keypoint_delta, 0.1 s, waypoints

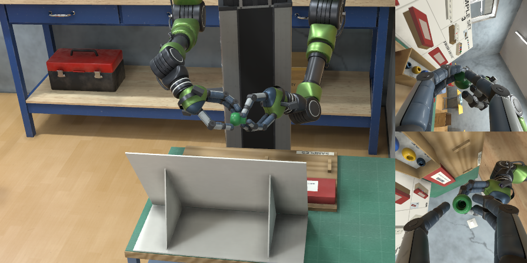R 35 879 1571, 86 48 -16, 34 -31 89, 41, tips 0 -30 146, 12 29 147, -12 29 147. L 76 882 1566, -72 2 -69, -23 -95 21, 9, tips 0 15 145, 12 -7 143, -12 -16 147. Base. Camera 1074, -3 50 86, 100 7 0

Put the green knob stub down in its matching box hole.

R499501500506495509498501491t500505500i500495500m500495500 L500500500502508498498491502t500491497i500500500m500515494 B500500500
